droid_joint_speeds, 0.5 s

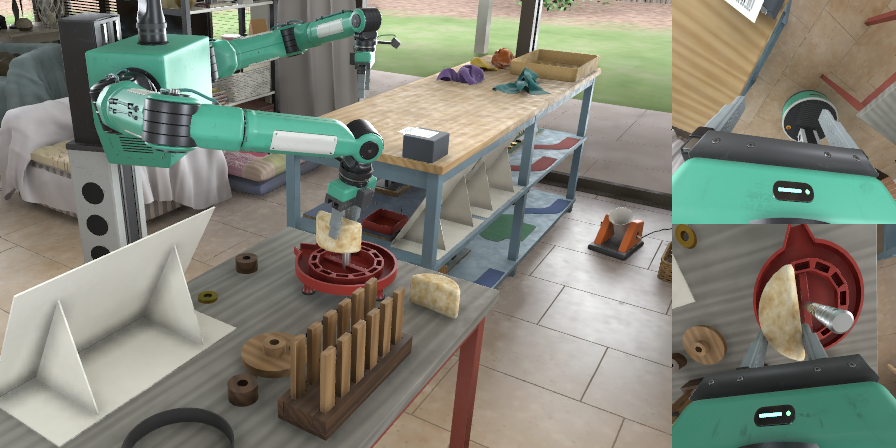R joints 104 51 -112 84 -70 86 -122, 620 -363 171, -18 9 -98, 48 88 -1, 50. L joints 97 62 -79 102 97 -106 41, 559 377 304, 0 0 -100, 0 -100 0, 110. Torso joints 582. Base. Camera 824 -1654 768, -15 90 -41, 98 17 2

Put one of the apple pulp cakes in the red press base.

[-0.13, -0.01, -0.01, -0.01, -0.06, -0.12, -0.01, 0.64, 0.00, 0.00, 0.00, 0.00, 0.00, 0.00, 0.00, 0.00, 0.000, 0.000, 0.000, 0.000]
